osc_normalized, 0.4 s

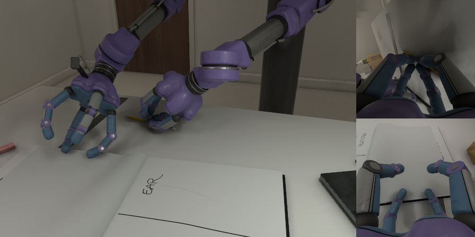R 925 -151 54, 81 23 -54, -17 -78 -60, 79, tips 0 -50 179, 50 0 179, 0 49 179, -49 0 179. L 688 -117 26, 7 -76 -65, -74 39 -54, 10, tips 0 15 179, 15 0 178, 0 -15 178, -14 0 179. Camera 1275 425 430, -70 -54 -46, -59 81 -4

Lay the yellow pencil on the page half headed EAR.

[0.001, -0.001, -0.002, 0.000, 0.000, 0.000, 0.05, 0.000, 0.000, 0.000, 0.000, 0.000, 0.000, 0.000, 0.000, 0.000, 0.000, 0.000, 0.000, 0.002, 0.000, 0.002, 0.000, 0.000, 0.000, 0.69, 0.000, 0.020, -0.002, 0.018, 0.000, 0.000, 0.000, -0.021, 0.000, -0.022, 0.000, 0.000]
